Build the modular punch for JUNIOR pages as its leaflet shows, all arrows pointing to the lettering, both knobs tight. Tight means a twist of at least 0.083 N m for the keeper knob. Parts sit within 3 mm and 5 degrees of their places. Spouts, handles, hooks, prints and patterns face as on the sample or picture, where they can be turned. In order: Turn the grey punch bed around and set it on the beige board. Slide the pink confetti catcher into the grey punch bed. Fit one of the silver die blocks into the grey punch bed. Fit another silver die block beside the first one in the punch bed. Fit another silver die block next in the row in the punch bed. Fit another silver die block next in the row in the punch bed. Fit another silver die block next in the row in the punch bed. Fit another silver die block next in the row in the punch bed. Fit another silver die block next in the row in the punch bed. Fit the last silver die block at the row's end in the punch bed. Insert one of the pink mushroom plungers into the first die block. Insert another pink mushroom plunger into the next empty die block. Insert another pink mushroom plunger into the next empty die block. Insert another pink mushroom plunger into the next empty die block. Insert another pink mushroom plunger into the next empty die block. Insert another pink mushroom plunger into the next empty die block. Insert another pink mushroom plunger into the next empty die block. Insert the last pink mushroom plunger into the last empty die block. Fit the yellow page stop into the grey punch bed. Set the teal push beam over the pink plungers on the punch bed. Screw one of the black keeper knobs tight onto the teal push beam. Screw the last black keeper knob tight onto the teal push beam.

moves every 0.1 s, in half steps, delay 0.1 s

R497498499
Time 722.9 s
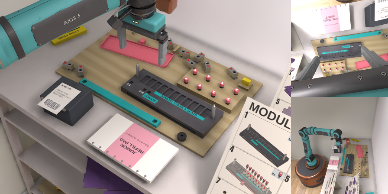C545 R500677467500600500416500555110

R498490494500508500500
R501480483500520500500
R506474459500546500500
R513478436500574500500
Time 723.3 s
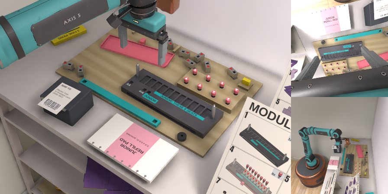C545 R500676466500600500419500559110

R520486415500598500500
R522492404500612500500
R523496398498618499500
R522498396498620499500
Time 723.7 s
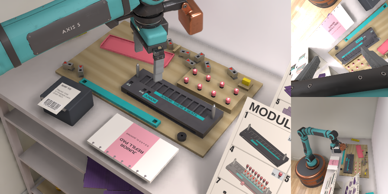C545 R504673450499600501470499595110

R522498396498620500500
R522498396498622500500
R523498395498622498500
R523496395497622499500
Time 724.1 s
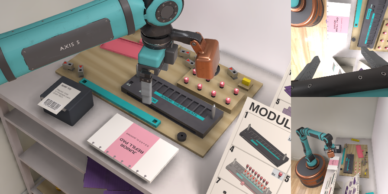C545 R509673432499600501544500590110

R523496396497620499500
R524496396497620500500
R522500404498612499500
R518502418498596499500
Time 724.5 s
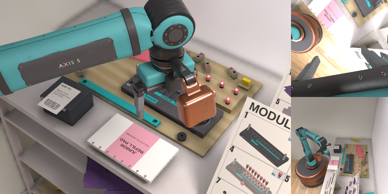C545 R514673414500600500594500535110

R512508441500568500500
R507516465500540500500
R502516484498518500500
hold
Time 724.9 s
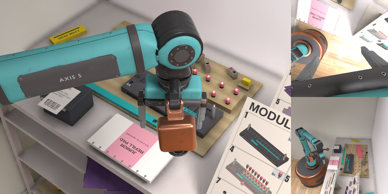C545 R516675404500600501600500495110

hold
R496498498500500500500
R496496498
hold
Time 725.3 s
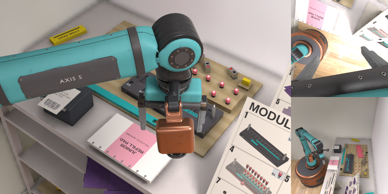C545 R516676403500600500600500494110

E510504
E534513
E567525
E600538
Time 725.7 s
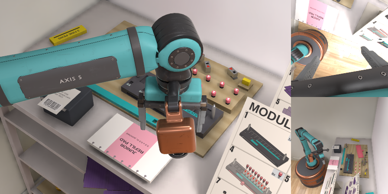C545 R516676403500600500600500494110

E622546
E629549
E618544
E592534
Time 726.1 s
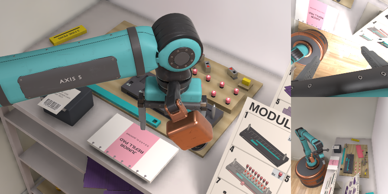C545 R516676403500600500600500494110

E555521
hold
hold
hold
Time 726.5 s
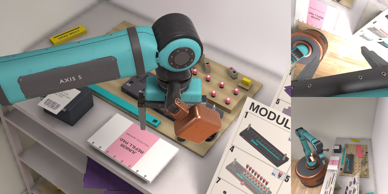C545 R516676403500600500600500494110

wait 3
E498501
E481507
E452519
E417532
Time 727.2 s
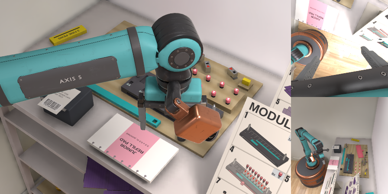C545 R516676403500600500600500494110

E387544
E368551
E364553
E375549
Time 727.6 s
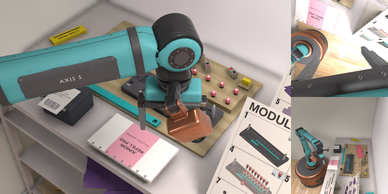C545 R516676403500600500600500494110

E400539
E435525
hold
hold
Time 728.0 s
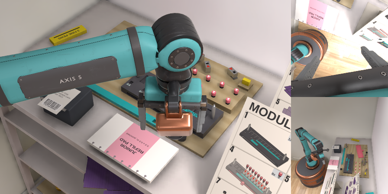C545 R516676403500600500600500494110

hold
hold
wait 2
R499498512500502500500
R500500528500506500476
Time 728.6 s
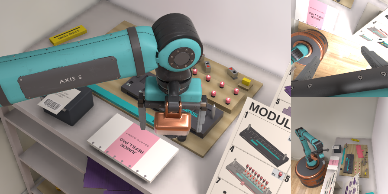C545 R516676403500600500600500494110

R504506560500512500500
R504516588500518500500
R507538616500524500500
R509558634500528500500
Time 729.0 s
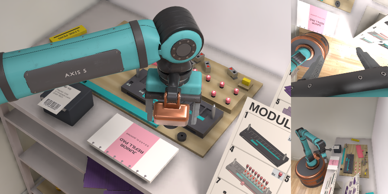C545 R517677412500600500599500488086

R510576644502530500500
R511586647502530500500
R510592648502530499500
R511594649502530499500
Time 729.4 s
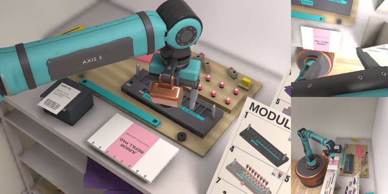C545 R519690437500600499595500470086

R510594650502530499500
R510592648502530499500
R510594646502530499500
R511592639502530499500
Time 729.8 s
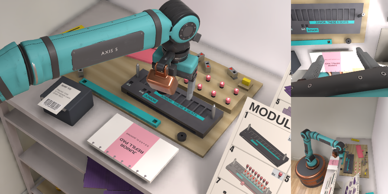C545 R521705461500600499589500455086

R509588620502526499500
R507578594502520499500
R504558559502512499500
R500536533
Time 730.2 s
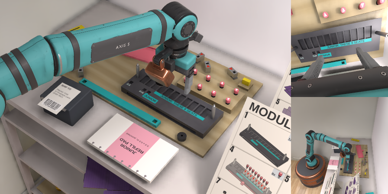C545 R524723486500600499579500439086

R499516511
hold
hold
hold
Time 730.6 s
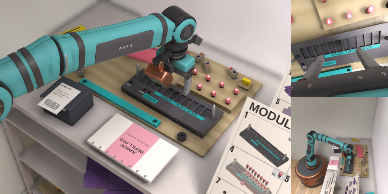C545 R524729490500600500578500437086

hold
hold
R496494501
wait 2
R496496498
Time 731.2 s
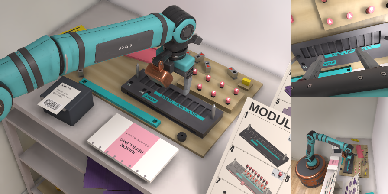C545 R524728490500600500578500437086

hold
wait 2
R499504498500502500500
R500512500
R500526500
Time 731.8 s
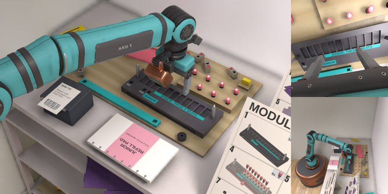C545 R524728490500600500578500437086

R497536500
R497542500
R497538500
R497530500
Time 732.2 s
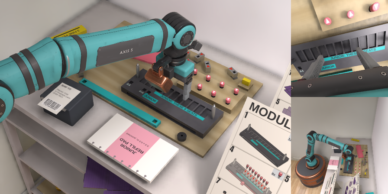C545 R524735490500600500577500436086

R497524500
R496516498
R497508500
R497502500500500500500
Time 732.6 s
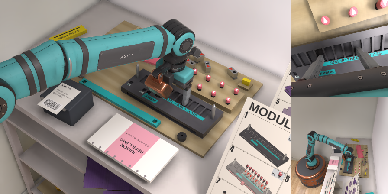C545 R524740490500600500577500436086

R497498500500500500480
hold
hold
hold
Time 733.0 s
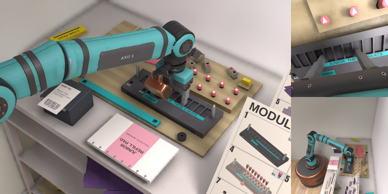C545 R524741490500600500577500436078

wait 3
R497492500
R497488500
R497482500
R497470500500498500500
R494446502500488500500
R487426506500474500500
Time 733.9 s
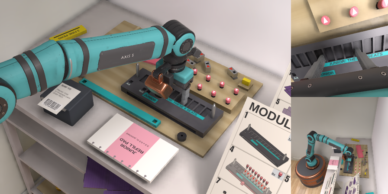C545 R524740490500600500577500437078

R477414513500452500500
R469426519500434500500
R466448522499422498500
R464472522499418498500
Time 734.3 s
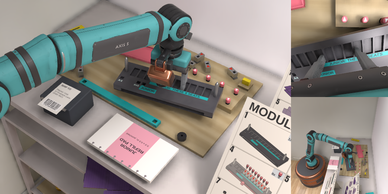C545 R520727493499600500594501467078

R463482523500416500500
R461486523500416500500
R462488524500418500500
R460490522500420498500
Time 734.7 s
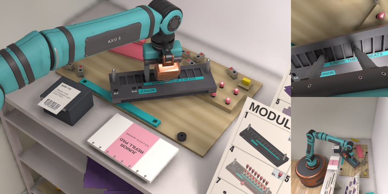C545 R514726497500600500598501522078

R460488523500420500500
R461488522500418500500
R462488523500416500500
R462488523500416500500
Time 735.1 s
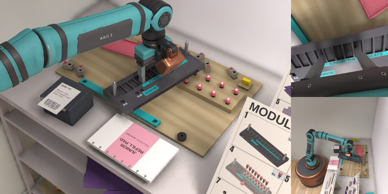C545 R508726501500600500577501564078

R462488523500416500500
R462488523500416500500
R460488524501416497500
R461488523501418497500
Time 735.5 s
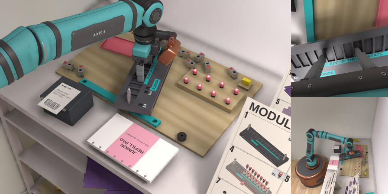C545 R501726506499600499523501597078

R461488523500418498500
R463492523500416500500
R461506524500416500500
R463520521500418500500
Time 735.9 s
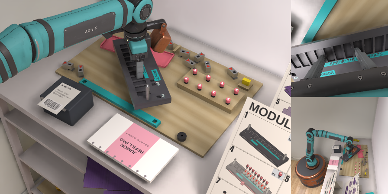C545 R494727510500600499468501595078

R465538522500424500500
R471548518500434500500
R479542511500456500500
R486526506500478500500
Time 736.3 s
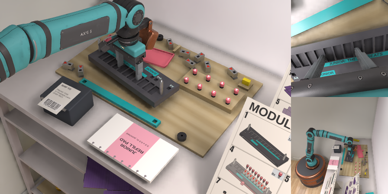C545 R488736514500600499427500569078

R493510501501492499500
R497504500
R499500498
R499496498
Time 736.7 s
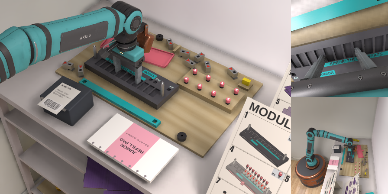C545 R487740515500600500423501564078

hold
R499490498500498500500
hold
hold
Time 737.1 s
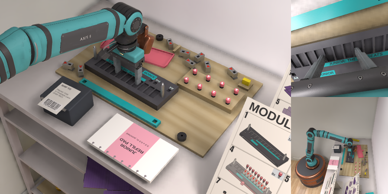C545 R487741515500600500423500564078

hold
R497498500500498500510
R499498498500498500508
hold
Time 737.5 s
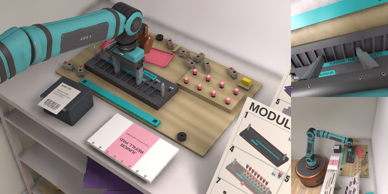C545 R487741515500600500422500563084

R500502500500500500500
R497500500
R497490500
R498480501
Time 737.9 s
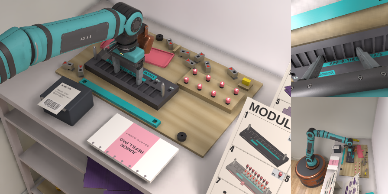C545 R487741515500600500422500563086

R502462509
R505448522500498500460
R509450547500494500460
R515464570500490500460
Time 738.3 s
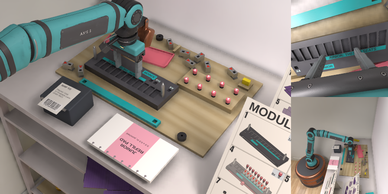C545 R488734517500600500422500562065

R522482597500488500477
R528494617500486500500
R529498629500484500500
R529498630500484500500
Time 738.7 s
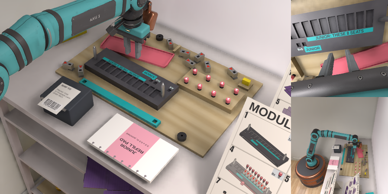C545 R492731532500600500418500557031

R527498626502484499500
R525498616502486499500
R521502596502488499500
R516506574500492500500
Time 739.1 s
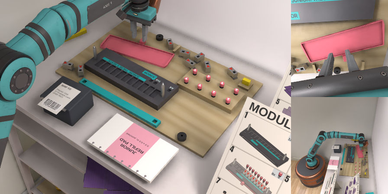C545 R497731555500600500413500548031

R509512543
R504514521500498500500
R501510506
hold
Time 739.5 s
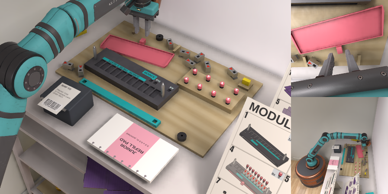C545 R499733565500600499411501545031

hold
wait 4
R500498496
hold
hold
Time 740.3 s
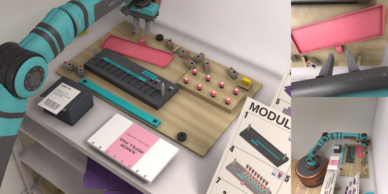C545 R499734566500600499411500545031

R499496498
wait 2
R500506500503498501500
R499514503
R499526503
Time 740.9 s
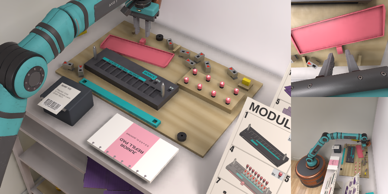C545 R499734565500600499411500545031

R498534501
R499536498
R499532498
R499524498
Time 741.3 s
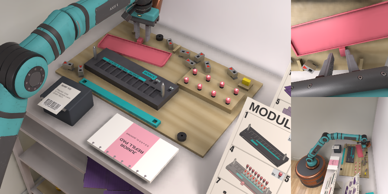C545 R499740566500600500410500544031

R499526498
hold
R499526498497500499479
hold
